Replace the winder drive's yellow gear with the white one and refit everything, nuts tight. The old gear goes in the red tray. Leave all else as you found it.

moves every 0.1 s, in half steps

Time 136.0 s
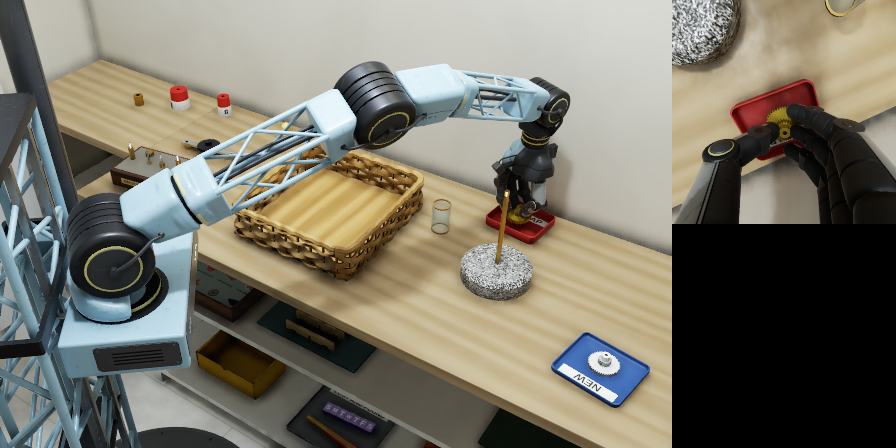C537 R601755606497600507459493591011t500482676i530512677m500517678r470511677e512652539

R500522500500500502500i500499500m500494498r500499500
R500518500t500501500i500499500m500498500r500499500
R500514500t500499500i500501500m500501500r500501500
hold
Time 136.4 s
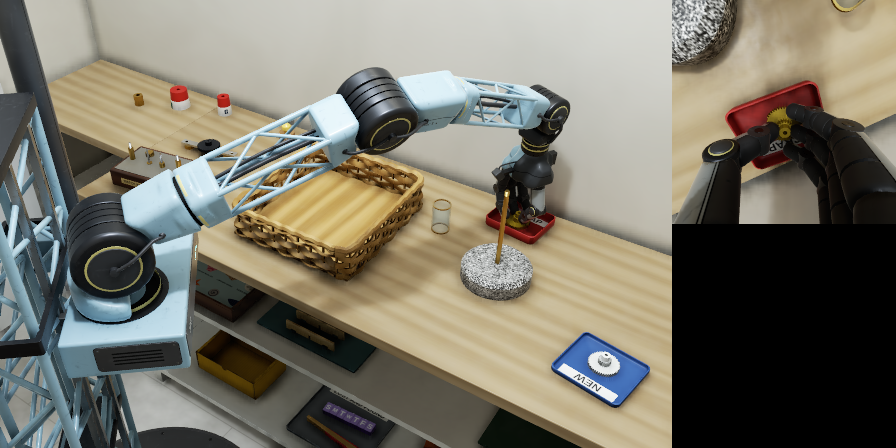C537 R601758606496600507459492591013t500482676i530511677m500518679r470510677e513655539

Rt500499500i500502500r500502500
R500500500t500499500i500502500m500501500r500502500
Rt500496500i500504500m500503500r500504500
Rt500492500i500509501m500507500r500509501
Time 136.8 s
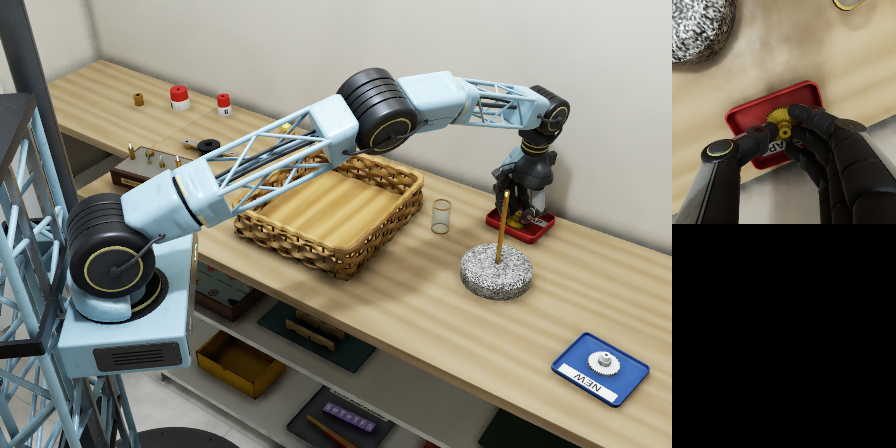C537 R601759606496600507459492591016t500480676i530514677m500520679r470513677e513655539

Rt500493500i500509501m500506500r500510501
Rt500496500m500503500
Ri500504500m500499500
R500484498
